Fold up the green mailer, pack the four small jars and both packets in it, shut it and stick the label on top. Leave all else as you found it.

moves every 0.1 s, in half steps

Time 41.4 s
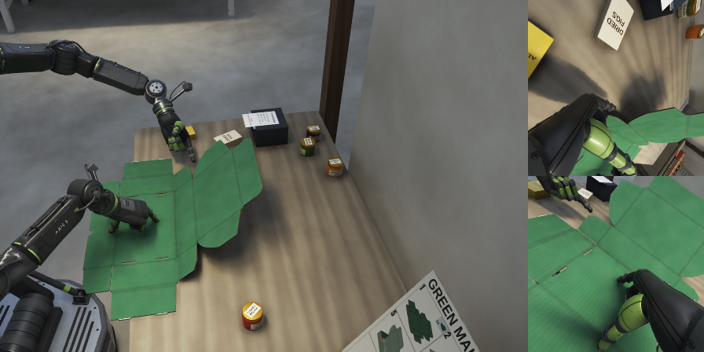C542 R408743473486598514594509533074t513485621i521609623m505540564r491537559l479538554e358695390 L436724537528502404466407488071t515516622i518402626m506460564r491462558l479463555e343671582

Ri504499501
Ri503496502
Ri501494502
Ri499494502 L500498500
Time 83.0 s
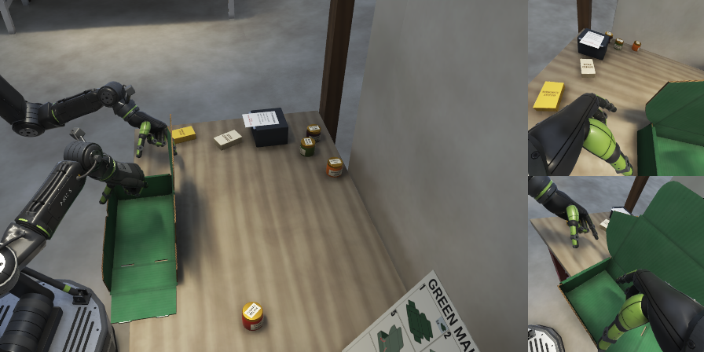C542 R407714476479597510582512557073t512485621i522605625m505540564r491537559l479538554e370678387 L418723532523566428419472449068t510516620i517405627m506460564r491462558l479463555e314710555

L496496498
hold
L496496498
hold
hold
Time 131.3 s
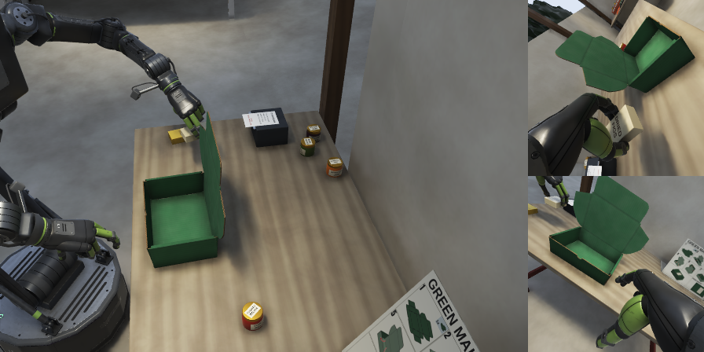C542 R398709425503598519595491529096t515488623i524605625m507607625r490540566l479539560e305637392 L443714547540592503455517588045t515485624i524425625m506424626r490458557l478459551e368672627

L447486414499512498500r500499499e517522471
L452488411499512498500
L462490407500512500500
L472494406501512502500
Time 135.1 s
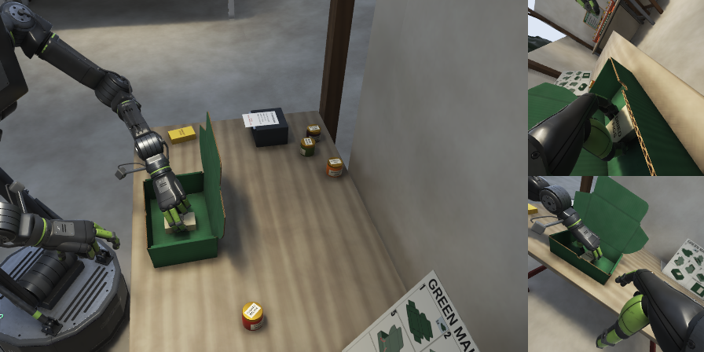C542 R398709424503598519595491529096t515488623i524605625m507607625r490540566l479539560e305637392 L440741478537593493477516596045t514485624i524425625m507424626r490457556l478459551e380692569

Lt502477496i499510499
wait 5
L499496503
hold
Lt502481496i500509498m499510497
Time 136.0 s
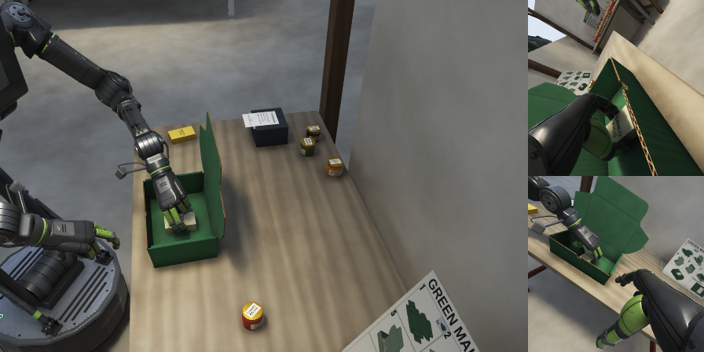C542 R398709424503598519595491529096t515488623i524605625m507607625r490540566l479539560e305637392 L440740478537593493477516596045t514485624i524425626m507424626r490457556l478459551e380692569

Lt501492499i500504499m500504499
Lt500501500i500499500m500499500
Lt500502500i500497500m500497500
Lt500504500i500495500m500495500
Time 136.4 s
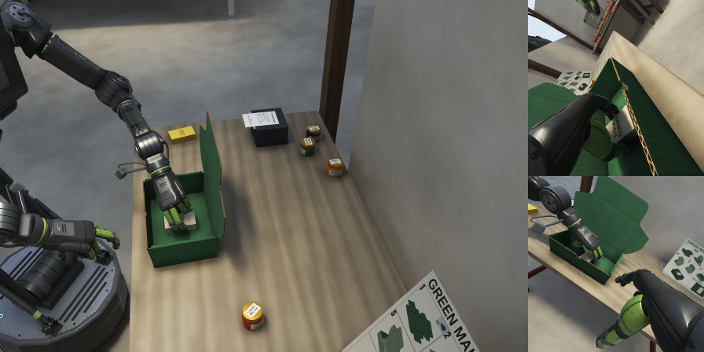C542 R398709424503598519595491529096t515488623i524605625m507607625r490540566l479539560e305637392 L440740478537593493477516596049t514487624i524424626m506422626r490457556l478459551e381692569

Lt500506500i500491500m500492500r500502504l500501502
Lt500504500i500493500m500495500l501502505
Lt501501500i500496500r500502507l500501504
L499496503
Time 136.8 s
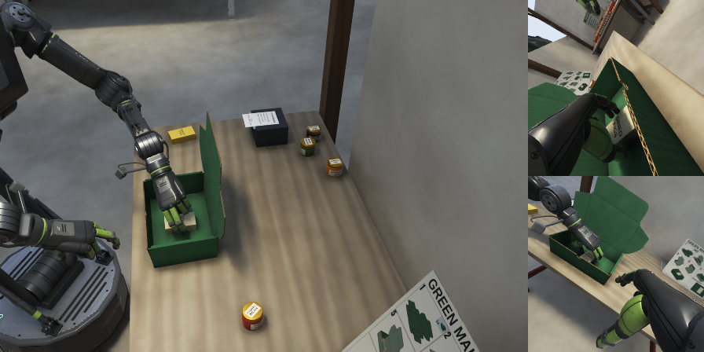C542 R398709424503598519595491529096t515488623i524605625m507607625r490540566l479539560e305637392 L440740478537593493477516596061t514492624i524416626m506416626r490459560l479460555e381691569

L499476503i500501500r500500504l500500502
L499448503t500499500r500500502
L499420503r500500502
L495404504r500500502l500500502
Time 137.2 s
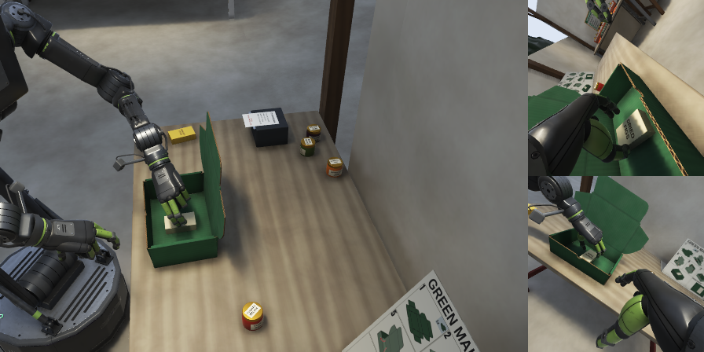C542 R398709424503598519595491529096t515488623i524605625m507607625r490540566l479539560e305637392 L440733478537593493477516596060t515491624i524416626m506416626r490460564l478460557e383689571

L493406522498488501500
L486420545494474502500e504492537
L481436568492466503500l501500501
L480448583492464503500
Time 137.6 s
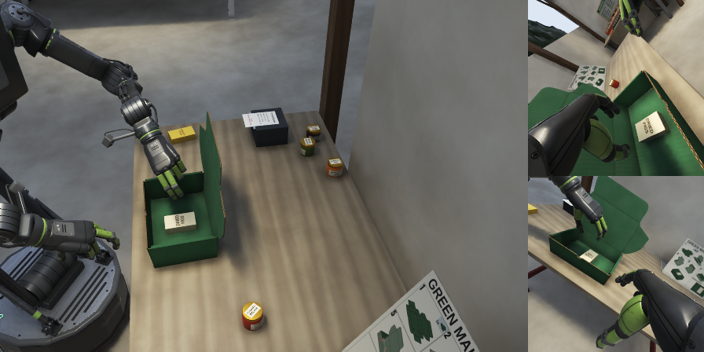C542 R398709424503598519595491529096t515488623i524605625m507607625r490540566l479539560e305637392 L437713486537593496462519590059t515490624i524416626m506416626r490459566l478460559e384687579

L480460596492464503500l501501501
L482468603494464502500
L486474606494466502500
L490480607494468502500
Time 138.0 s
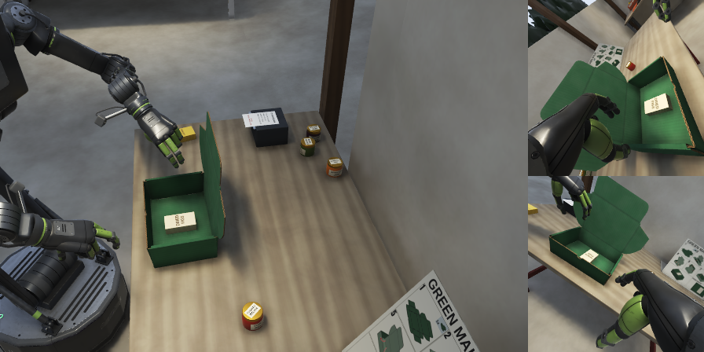C542 R398709424503598519595491529096t515488623i524605625m507607625r490540566l479539560e305637392 L433705508537593500439524576059t515490624i524416626m506416626r490460566l479461560e378689595

L495486609494466502500
L500490610494466502500
L508494609495466504500
L516498609496466506500
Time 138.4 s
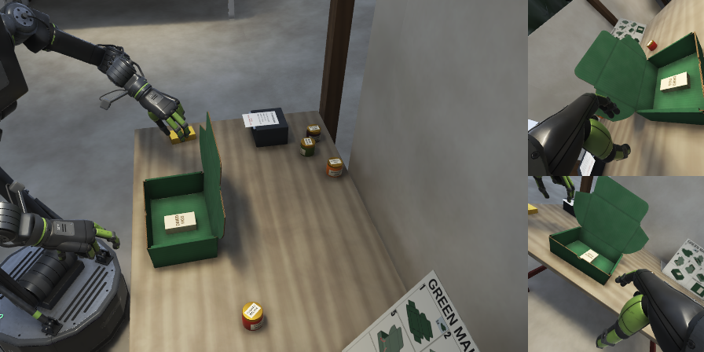C542 R398709425503598519595491529096t515488623i524605625m507607625r490540566l479539560e305637392 L434702531535594505422526557059t515490624i524416626m506416626r490460566l479461560e371688610

L522498607496464506500e475476557
L526498605496464506500
L529500604496466506500
L533502603498466507500
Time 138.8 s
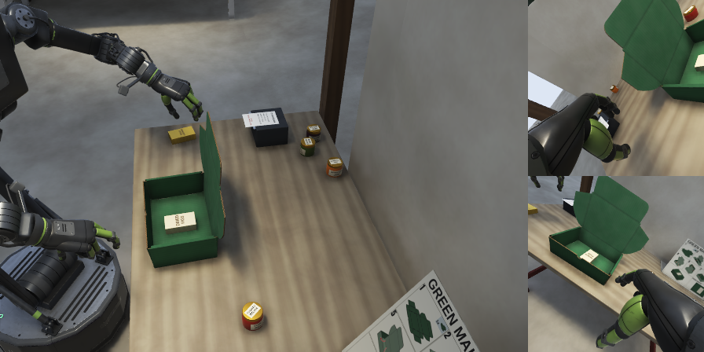C542 R398709425503598519595491529096t515488623i524605625m507607625r490540566l479539560e305637392 L439702554529595510409524533059t515490624i524416626m506416626r490460566l479461560e365682622

L537502602498466507500
L541504600498466505500
L543504600499468504500
L544504599499468504500
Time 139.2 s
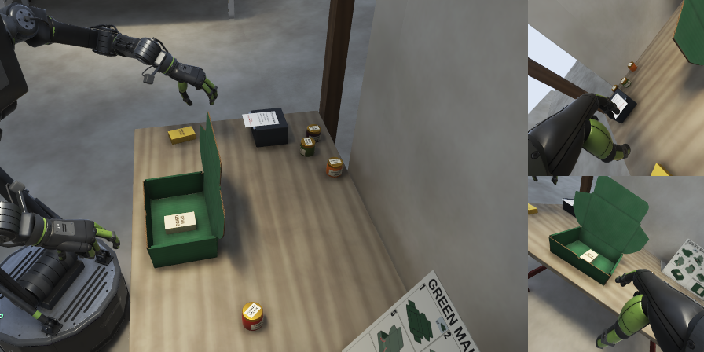C542 R398709425503598519595491529096t515488623i524605625m507607625r490540566l479539560e305637392 L448704577521597514402520509059t515490624i524416626m506416626r490460566l479461560e363678627

L546504598497468503500
L546504596496470501500e504486507
L546504596496474499500
L546504596496476499500
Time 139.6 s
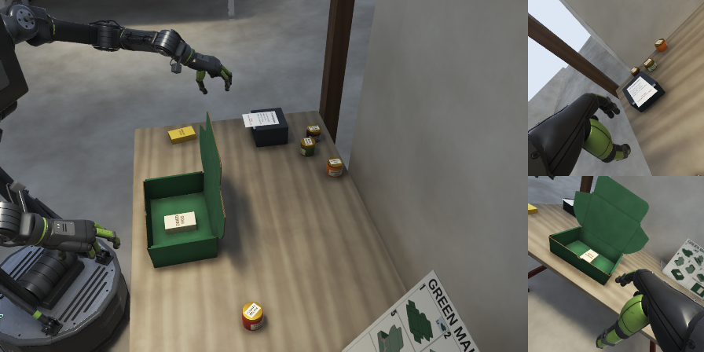C542 R398709425503598519595491529096t515488623i524605625m507607625r490540566l479539560e305638392 L458705598516598515403518486059t515490624i524416626m506416626r490460566l479461560e363675629

L546506596495476498500
L546506596492476494500
L548506596492478494500
L545506595492478494500
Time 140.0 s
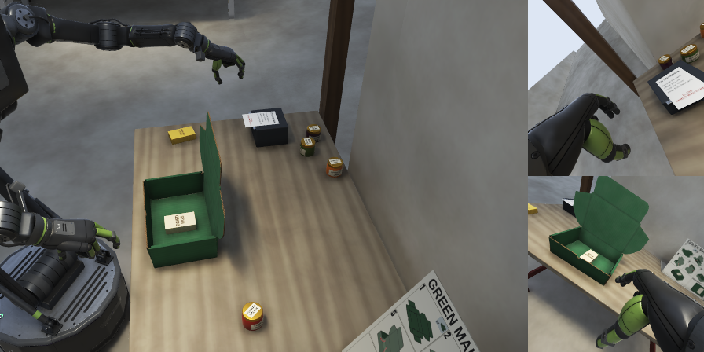C542 R398709425503598519595491529096t515488623i524605625m507607625r490540566l479539560e305638392 L469707620515598512407518468059t515490624i524416626m506416626r490460566l479461560e366675627

L542504587492480494500
L537502576494484494500
L523500547496490495500
L508498516
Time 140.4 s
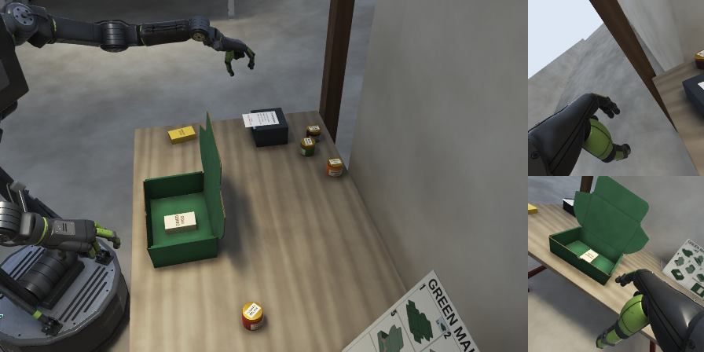C542 R398709425503598519595492529096t515488623i524605625m507607625r490540566l478539560e305638392 L477708636517598509412519456059t515490624i524416626m506416626r490460566l479461560e371673624

hold
hold
hold
hold
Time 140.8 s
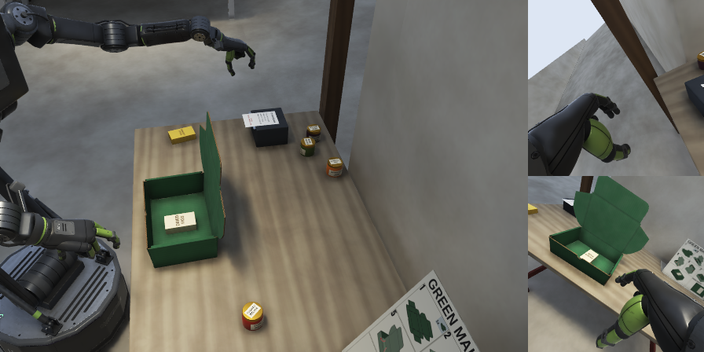C542 R398709425503598519595491529096t515488623i524605625m507607625r490540566l479539560e305638392 L477708636517598509412520456059t515490624i524416626m506416626r490460566l479461560e371673623

L497498497
L496498495
L496496495
hold
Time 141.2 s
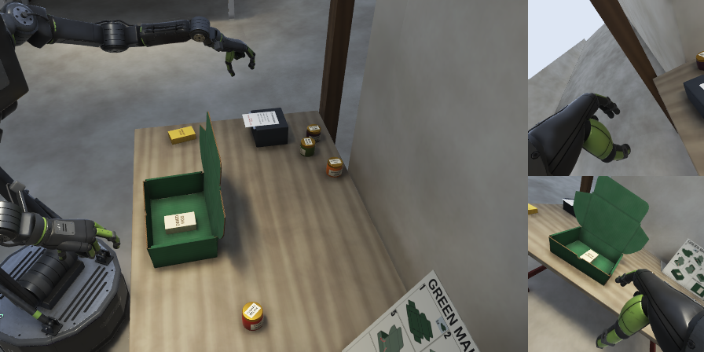C542 R398709425503598519595492529096t515488623i524605625m507607625r490540566l479539560e305638392 L477708635517598509412520456059t515490624i524416626m506416626r490460566l479461560e371673623

hold
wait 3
B504502496
B514505486
B526510474
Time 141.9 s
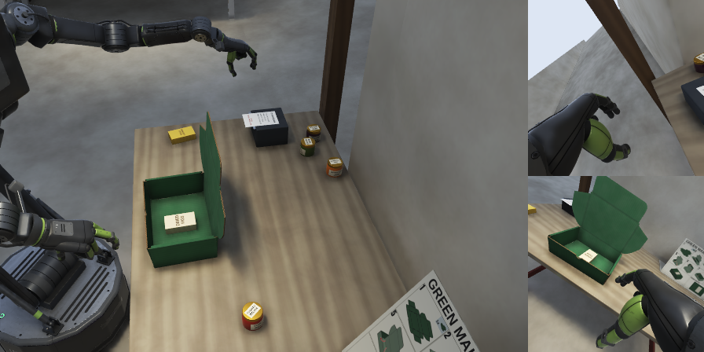C542 R398708423504598519596491528096t515488623i524605625m507607625r490540566l479539560e306638392 L480707633518598509412520458059t515490624i524416626m506416626r490460566l479461560e375673622

B537513464
B545516457
B549517453
B548517452
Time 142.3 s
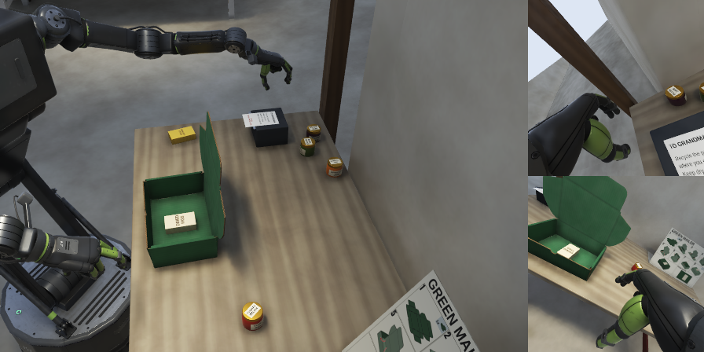C542 R405709411505598518598492516096t515488623i524605625m507607625r490540566l479539560e309638391 L514709608518598506407519469059t515490624i524416626m506416626r490460566l479461560e407673610

B545515455
B538513462
B528510472
B516506484
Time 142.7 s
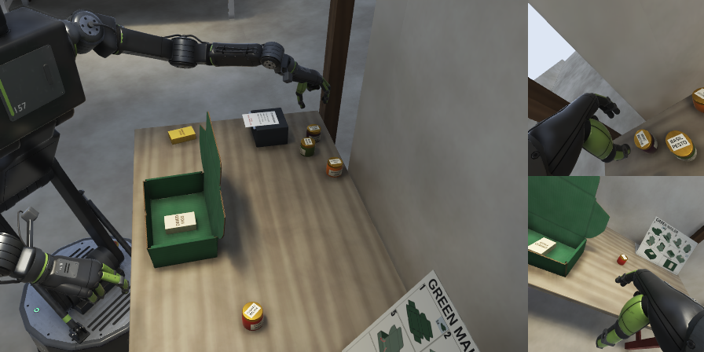C542 R409709397507598518600492504096t515488623i524605625m507607625r490540566l478539560e310637390 L540709581519598505404519480059t515490624i524416626m506416626r490460566l479461560e433673597

hold
hold
hold
hold
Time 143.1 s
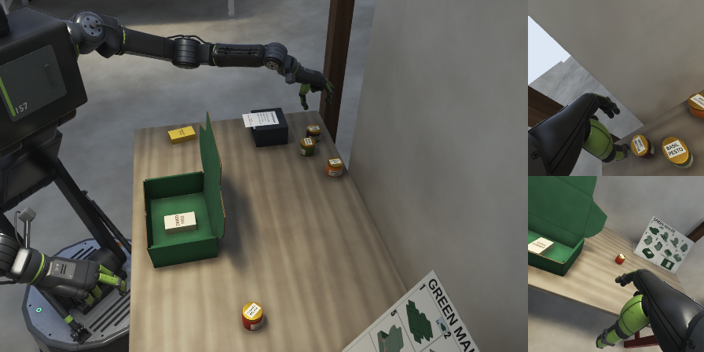C542 R408708397508598517600491503096t515488623i524605625m507607625r490540566l478539560e310637390 L541708580519598504404520481059t515490624i524416626m506416626r490460566l479461560e435673596

hold
hold
hold
hold
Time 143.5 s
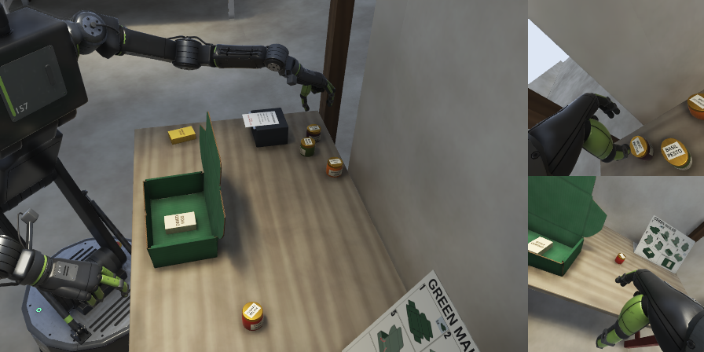C542 R409709397508598518600492503096t515488623i524605625m507607625r490540566l479539560e311638389 L542709579519598504404519481059t515490624i524416626m506416626r490460566l479461560e436673595

hold
hold
hold
hold
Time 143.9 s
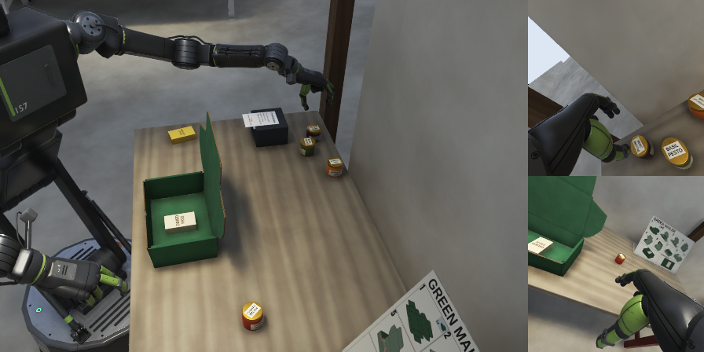C542 R409709397508598517600491503096t515488623i524605625m507607625r490540566l479539560e311638389 L541708579519598504404520481059t515490624i524416626m506416626r490460566l479461560e436673595

hold
hold
hold
hold
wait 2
